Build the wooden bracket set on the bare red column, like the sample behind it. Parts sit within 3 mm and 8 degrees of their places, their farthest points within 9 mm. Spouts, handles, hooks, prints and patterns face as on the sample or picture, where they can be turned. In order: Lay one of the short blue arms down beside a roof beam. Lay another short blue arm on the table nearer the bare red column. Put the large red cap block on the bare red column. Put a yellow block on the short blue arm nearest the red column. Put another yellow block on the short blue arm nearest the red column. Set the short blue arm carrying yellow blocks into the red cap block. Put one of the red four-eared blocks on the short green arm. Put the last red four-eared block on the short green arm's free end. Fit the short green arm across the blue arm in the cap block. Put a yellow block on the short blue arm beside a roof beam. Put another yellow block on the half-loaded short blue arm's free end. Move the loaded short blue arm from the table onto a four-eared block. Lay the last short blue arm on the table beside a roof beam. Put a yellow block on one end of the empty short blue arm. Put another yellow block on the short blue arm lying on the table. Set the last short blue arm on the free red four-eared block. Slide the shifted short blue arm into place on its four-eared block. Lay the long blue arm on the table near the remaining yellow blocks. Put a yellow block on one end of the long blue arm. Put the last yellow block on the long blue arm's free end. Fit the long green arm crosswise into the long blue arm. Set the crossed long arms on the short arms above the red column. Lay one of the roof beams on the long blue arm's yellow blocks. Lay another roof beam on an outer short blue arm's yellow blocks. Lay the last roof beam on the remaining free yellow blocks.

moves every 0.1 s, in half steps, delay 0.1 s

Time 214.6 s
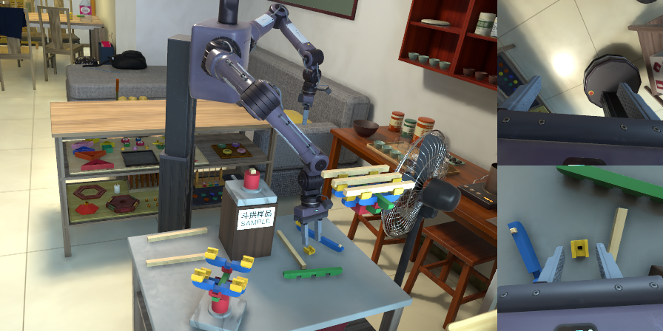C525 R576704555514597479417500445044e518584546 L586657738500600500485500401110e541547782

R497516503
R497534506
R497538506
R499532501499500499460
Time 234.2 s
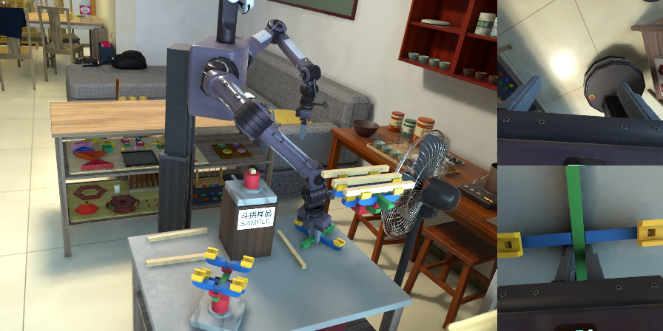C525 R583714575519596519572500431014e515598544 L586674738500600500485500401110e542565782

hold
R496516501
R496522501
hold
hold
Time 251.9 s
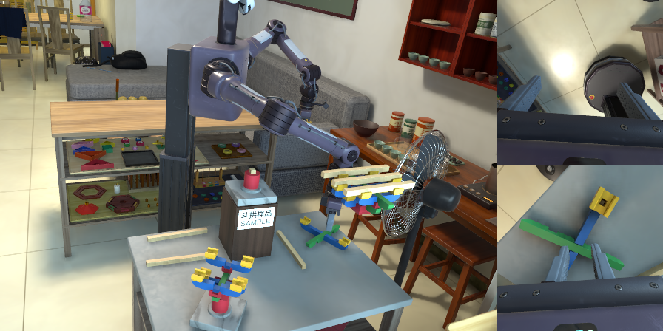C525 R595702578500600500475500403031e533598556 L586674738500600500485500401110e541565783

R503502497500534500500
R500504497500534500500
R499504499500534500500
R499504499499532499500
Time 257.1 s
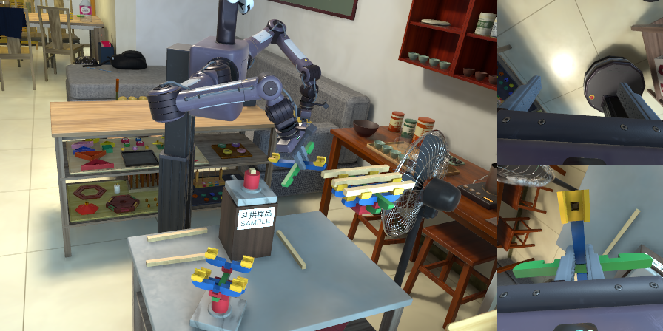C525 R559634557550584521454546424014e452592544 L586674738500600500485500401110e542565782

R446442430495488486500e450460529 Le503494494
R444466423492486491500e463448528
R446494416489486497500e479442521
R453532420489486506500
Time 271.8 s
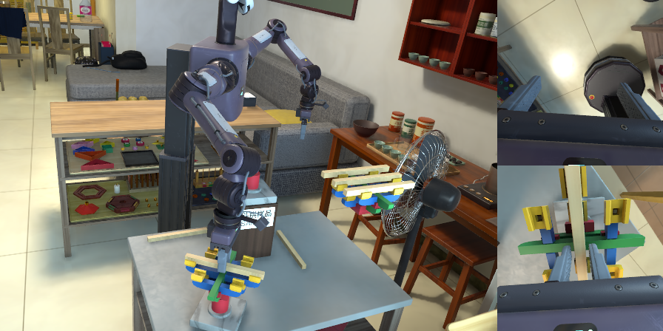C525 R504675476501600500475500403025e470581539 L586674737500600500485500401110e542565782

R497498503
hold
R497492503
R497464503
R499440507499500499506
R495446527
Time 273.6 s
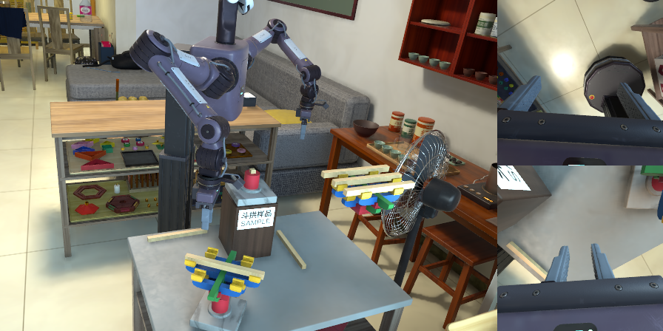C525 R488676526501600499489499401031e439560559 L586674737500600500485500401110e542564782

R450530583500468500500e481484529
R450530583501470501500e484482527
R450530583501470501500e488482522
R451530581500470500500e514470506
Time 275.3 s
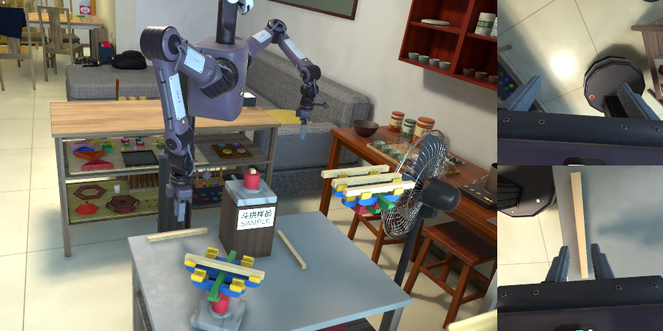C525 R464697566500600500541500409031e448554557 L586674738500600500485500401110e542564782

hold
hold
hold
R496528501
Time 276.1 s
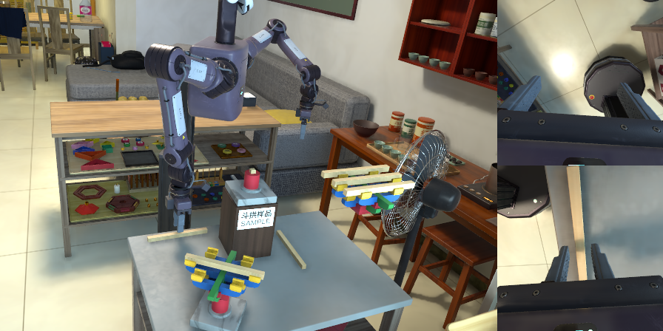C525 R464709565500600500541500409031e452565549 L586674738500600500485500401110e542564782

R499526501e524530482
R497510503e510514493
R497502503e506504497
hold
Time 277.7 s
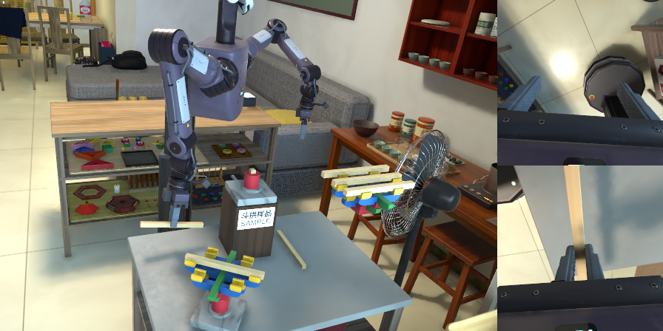C525 R460697552488598484535489407014e453555553 L586674738500600500485500401110e542564782

R497464400483512508500e496484513
R504462401486512505500e497488508
R517462405489512503500e500492506
R531460411492512500500e500498503
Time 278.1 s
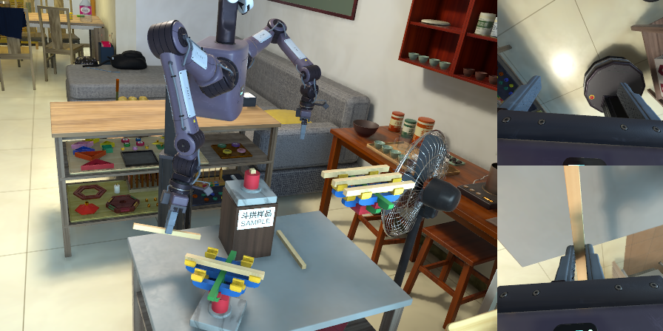C525 R460689529480595474526479406014e453551556 L586674738500600500485500401110e542564782

R546458421494514497500
R560456433497514494500
R574458447501514493500
R582460458504516490500
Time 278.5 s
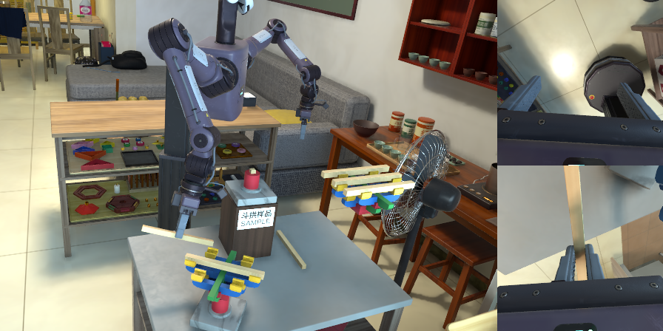C525 R472679513480594473516476404014e453550556 L586674737500600500485500401110e542564782

R585460461506516489500e507522482
R582458458509518486500
R578458454513520485500
R573458448514522483500
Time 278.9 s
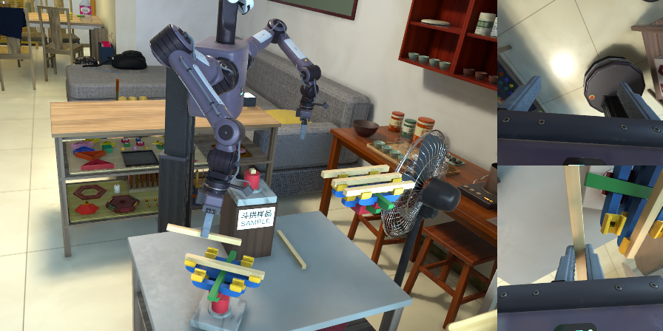C525 R491670503486597482500481402014e455554552 L586674737500600500485500401110e542564782

R560464444514524483500
R549474444517524483500
R536498457514520486500
R524520471510514490500
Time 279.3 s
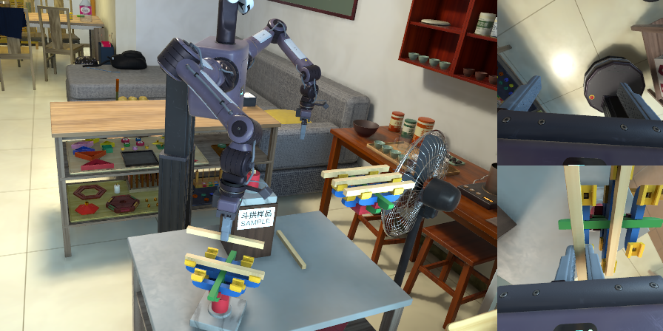C525 R504664491497600496480495402014e461561546 L586674737500600500485500401110e542564782

R513530485506508494500
R503526494
R499514501
hold
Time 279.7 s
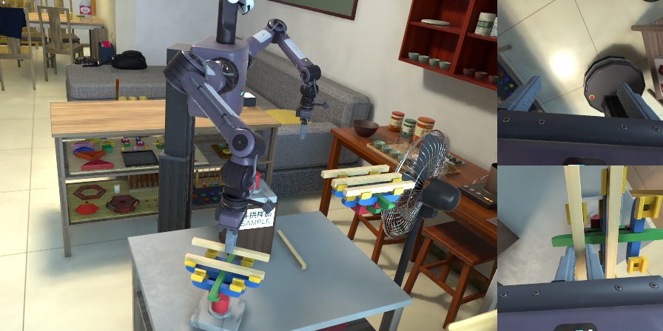C525 R507670487500600500475500403014e466568542 L586674737500600500485500401110e542564782

hold
hold
hold
hold
hold
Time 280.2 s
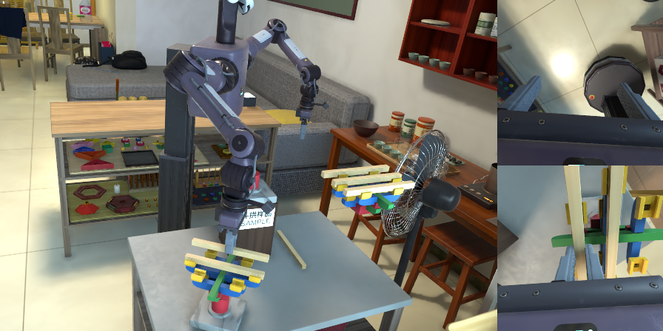C525 R507670487500600500475500403014e466568542 L586674737500600500485500401110e542564782

R497496506
hold
hold
hold
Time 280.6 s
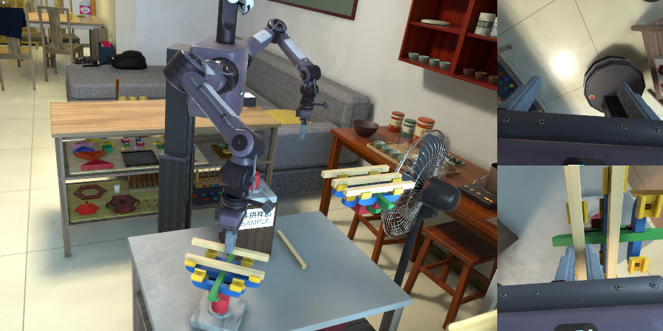C525 R507670488500600500475500403014e466568542 L586674737500600500485500401110e542564782

R499504501501500499500
R499510501
R499514501500502497500
R499516501
R499512504
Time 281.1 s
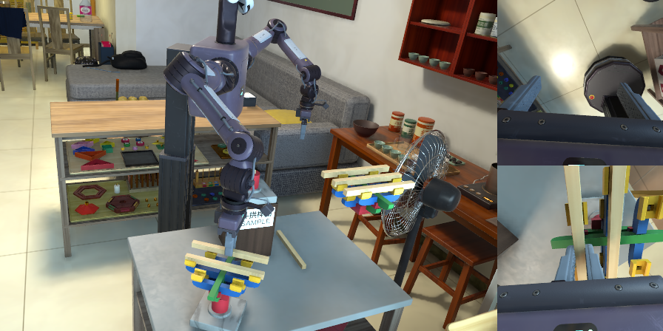C525 R507672487501600501475501403014e466569542 L586674737500600500485500401110e542564782

R497504503
R499500501
hold
hold
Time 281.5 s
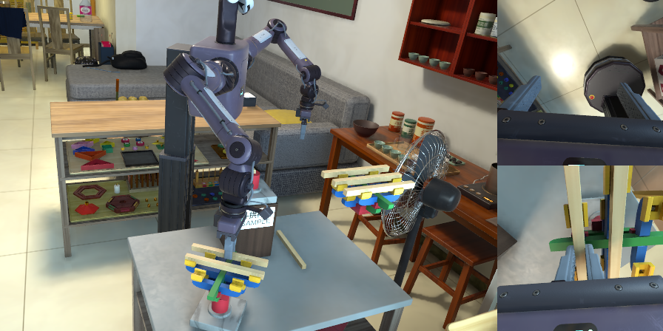C525 R507674487501600500475501403014e466570542 L586674737500600500485500401110e542564782

R499498501500500500511
hold
hold
R499498504
hold
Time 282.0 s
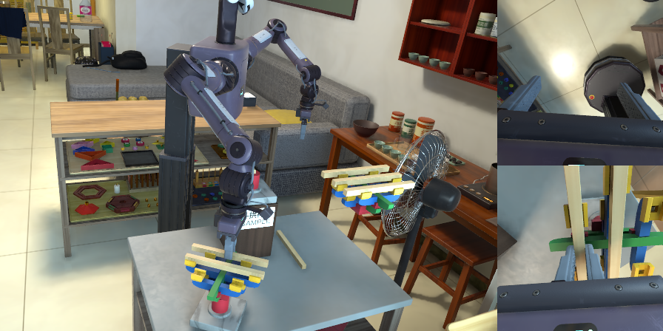C525 R507674487501600501475501403014e466570542 L586674737500600500485500401110e542564782

hold
hold
hold
R499466501
R499434504500502500506
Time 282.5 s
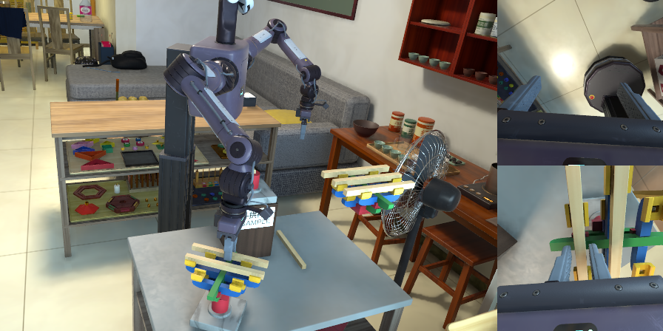C525 R507674488501600501475501403025e466570542 L586674737500600500485500401110e542564782

R500424511501504499500e486478511
R508430523506506494500
R522434543511514489500
R532438564517522486500
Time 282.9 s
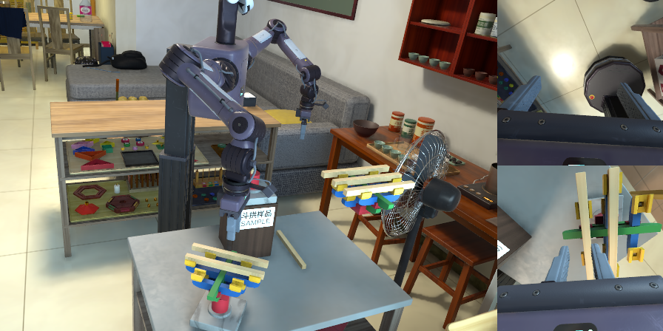C525 R509658491504600503470505405031e463565544 L586674738500600500485500401110e542565782

R539450577520526483500
R542462580520526483500
R540472575520528486500
R539482568518530490500
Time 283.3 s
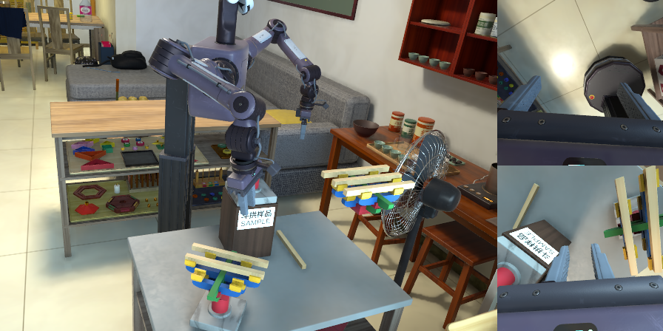C525 R518648507518597515454522414031e455562549 L586674737500600500485500401110e542565782

R540488561518530490500
R540494558520530492500
R542500560521530493500
R546504561520530495500
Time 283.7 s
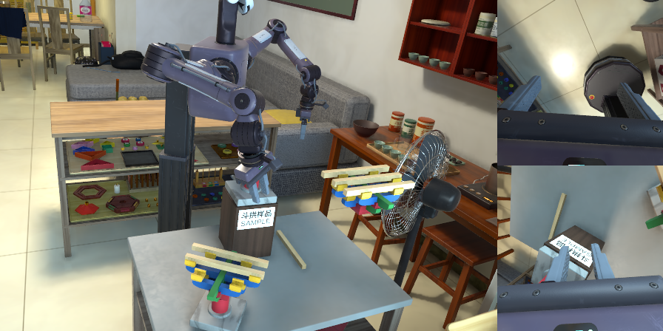C525 R527646521529593524437537431031e449565550 L586674737500600500485500401110e542564782

R550510563521528496500
R556516566521528496500
R561524571521528499500
R564528574521528502500
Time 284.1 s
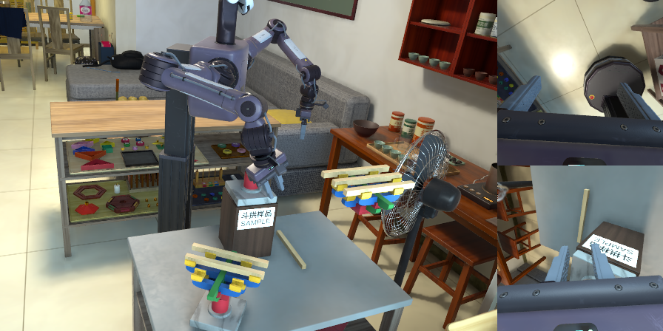C525 R540649535537587531426548454031e447572549 L586674737500600500485500401110e542564782

R566530576518524504500
R563532576514520506500e537534475
R561534577510516510500
R556536577505510514500
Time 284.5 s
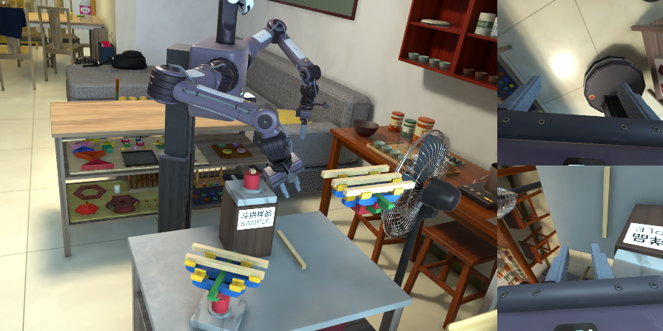C525 R555657552539585535417549474031e454579544 L586674737500600500485500401110e542564782

R550544574500504520500
R542552563493498524500
R522564537488492528500
R503574509487488530500
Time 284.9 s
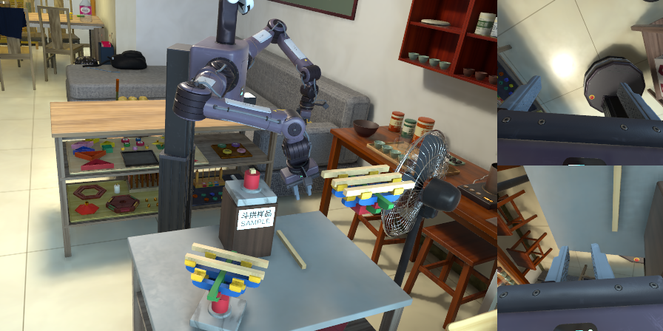C525 R565668566525591533410534474031e472587538 L586674738500600500485500401110e542564782

R485584481487488530500
R471586464487490530500
R471580464490494527500
R478568474494500523500
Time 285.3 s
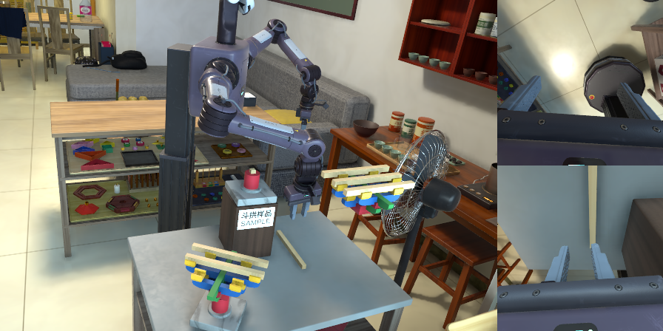C525 R562687562501597526407510465031e490596538 L586674738500600500485500401110e542564782

R486548486498502516500
R492530494500504508500
R494514500
hold
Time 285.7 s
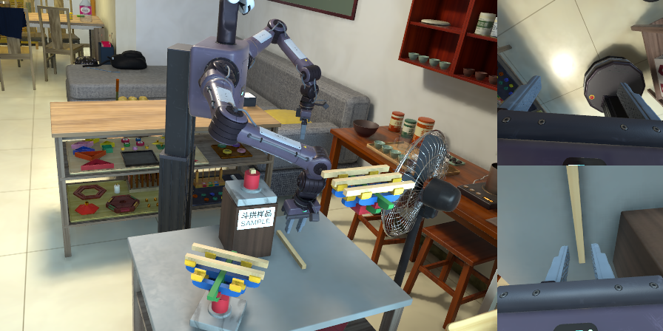C525 R559697559491596525406500466031e497602539 L586674737500600500485500401110e541564782

hold
R500498500
R500504500e510498502
R503528500e518506504
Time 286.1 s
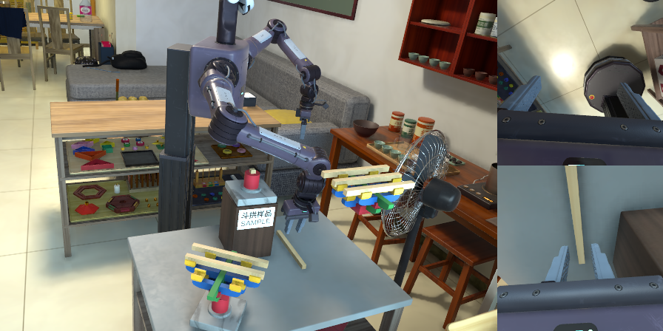C525 R559697559491597525406500466031e497602539 L586674738500600500485500401110e542564782

R504554499
R503564500
R499560499499500499469
R497544500
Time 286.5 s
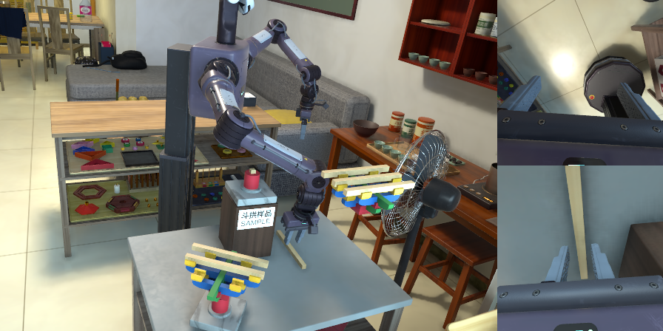C525 R560709558491596525406500466031e501605541 L586674738500600500485500401110e542564782

R499526501
R499510501
hold
hold
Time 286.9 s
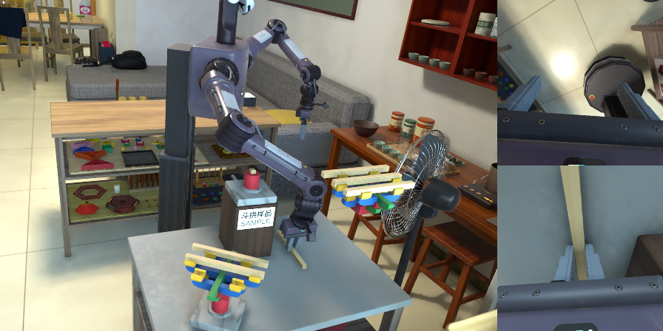C525 R560714558491597524406500466014e503608542 L586674738500600500485500401110e541565782

hold
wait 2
R497486500
R497472500
R499456501
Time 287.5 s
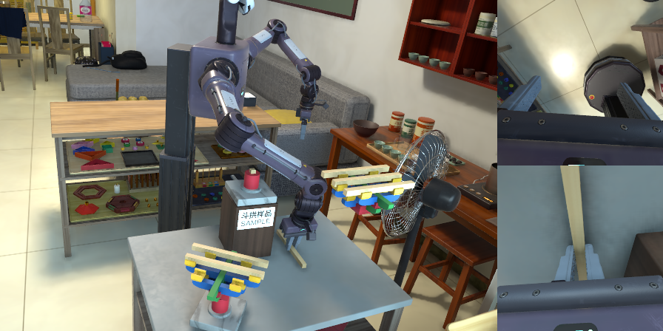C525 R560712558491597524406500466014e503607542 L586674738500600500485500401110e542565782

R500446500
R506438503500500497500
R508434506500506497500
R513434507499518499500
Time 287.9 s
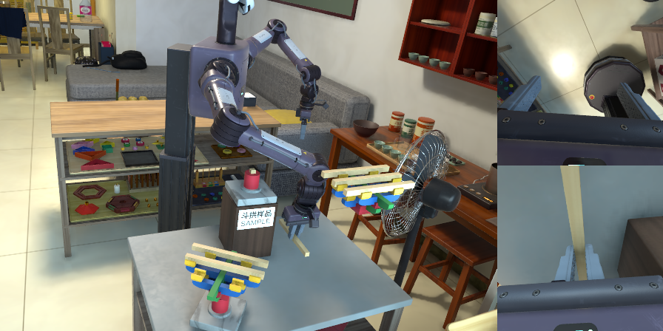C525 R561700558493597524406501467014e499603540 L586674738500600500485500401110e542564782

R515440510499530499500
R520440509496536496500
R523438509496536493500
R521438507496534490500
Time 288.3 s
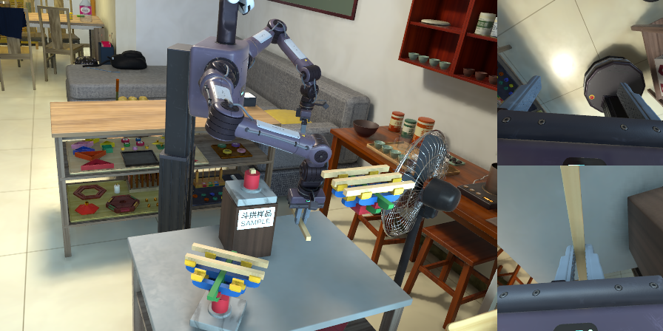C525 R565686560501598522401503490014e495599538 L586674738500600500485500401110e542564782

R517438503496534490500
R510440496497536489500
R502444487499536487500
R490450479499534487500
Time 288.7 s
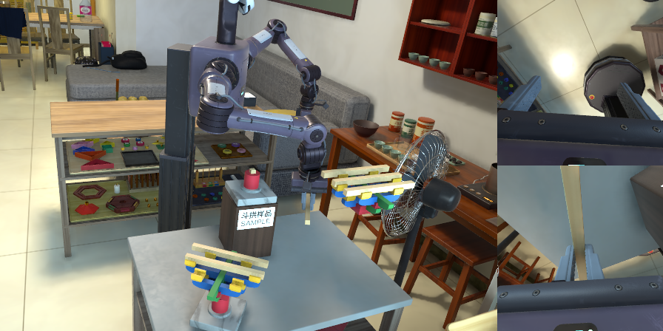C525 R569673560515597517402512517014e488594537 L586674738500600500485500401110e542564782

R479452470500534489500
R467456460503536489500
R458458451503536489500
R451464444504534490500e422468518
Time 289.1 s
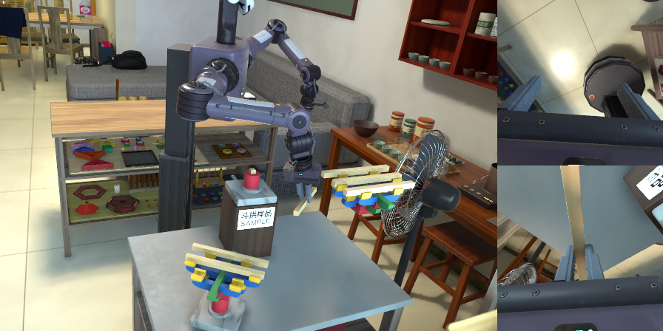C525 R564663552527595512412520543014e474587538 L586674738500600500485500401110e542564782

R446468439506534492500e428476523
R443474433504536493500e430480526
R443478430506536494500
R443482427507536496500
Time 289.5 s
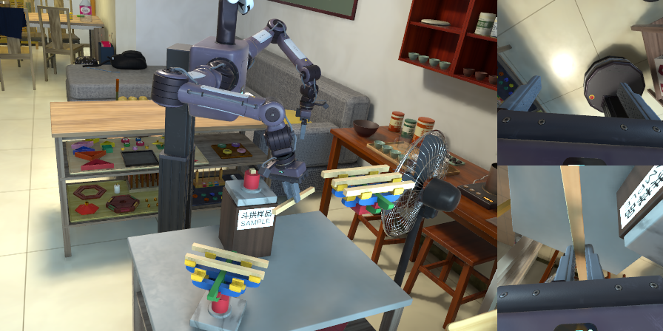C525 R552656537536593507428523566014e456581543 L586674737500600500485500401110e542564782

R443486424507536496500
R443492419507536499500
R440496416507536501500
R442500414507536501500
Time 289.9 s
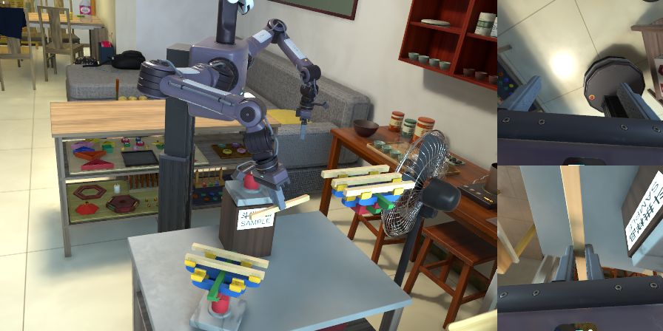C525 R539654519539592502450519585014e446577549 L586674738500600500485500401110e542564782

R442504414507534501500e494504503
R439506412508536503500
R439508412507536504500
R437512413507536504500
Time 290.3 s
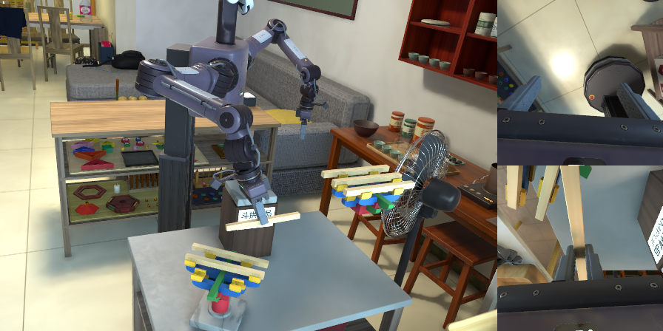C525 R526655499537593497475513596014e444577550 L586674737500600500485500401110e542564782

R439512414506536503500
R440514416507534504500
R443518422508534506500
R448522430510536507500
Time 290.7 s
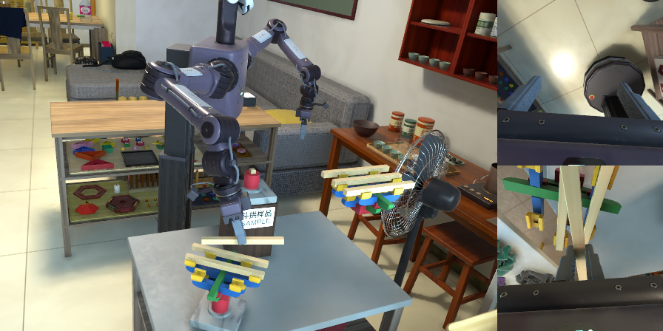C525 R513659480533594494502506600014e449577547 L586674737500600500485500401110e542564782

R454522439510534507500
R462526450507526507500
R469528463503518506500
R479528479501510504500
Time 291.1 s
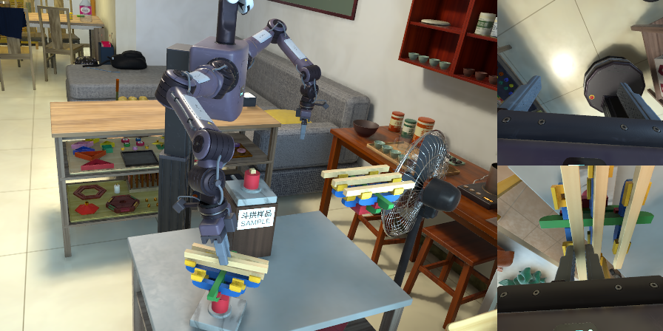C525 R503666466526596493525500597014e463582541 L586674737500600500485500401110e542565782

R487524490
R493514499
hold
R497498503
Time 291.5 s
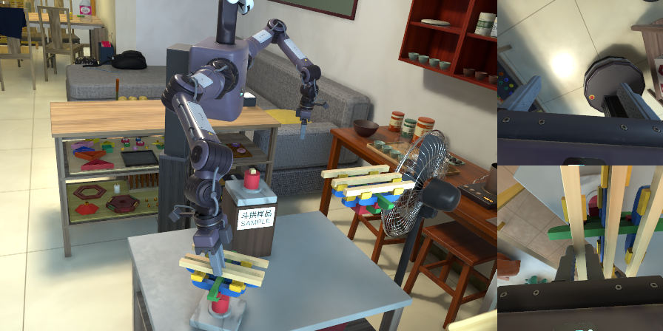C525 R502670464525597493527500596014e465583540 L586674737500600500485500401110e542565782

hold
hold
R496504501499500501500
R490510501500500503500
R493514501
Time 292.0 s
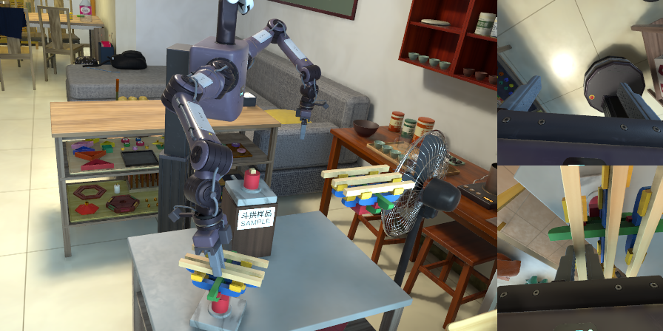C525 R501671464524597493527500596014e465584540 L586674737500600500485500401110e542565782

R497516503
R500512503
R500504503
hold
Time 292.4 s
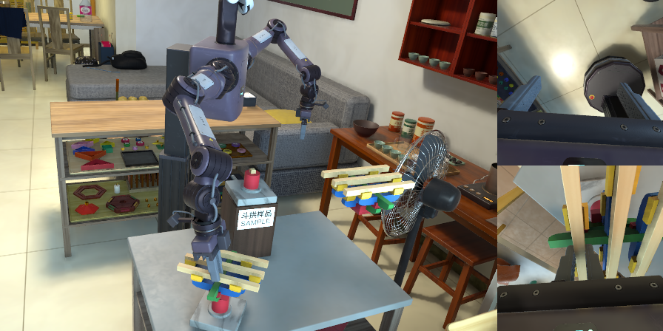C525 R501674464524597494527500596014e466585539 L586674737500600500485500401110e542565782

R497498503
R497498503500498500500
hold
hold
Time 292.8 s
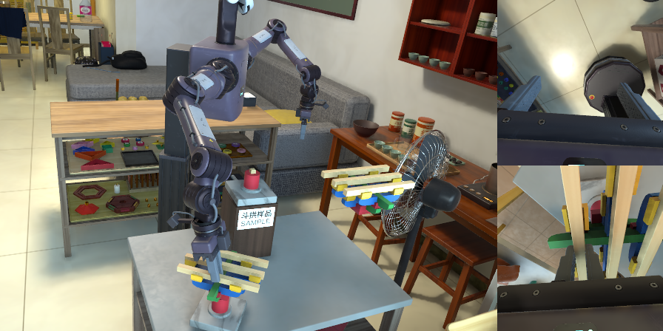C525 R501674464524597494526500597014e466585539 L586674737500600500485500401110e542565782

R497498503500500500511
hold
hold
hold
R500498503
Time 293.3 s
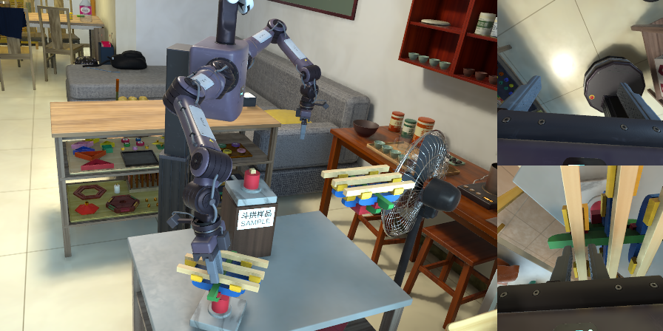C525 R501674464524597494526500597025e466585539 L586674737500600500485500401110e542565782

hold
hold
hold
R497464503
R496432504
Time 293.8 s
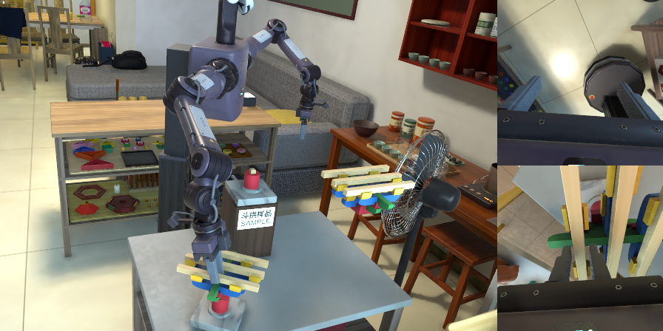C525 R501674464524597494526500597025e467585539 L586674737500600500485500401110e542565782

R496428510
R498436518
R495436538
R491436562e426454536
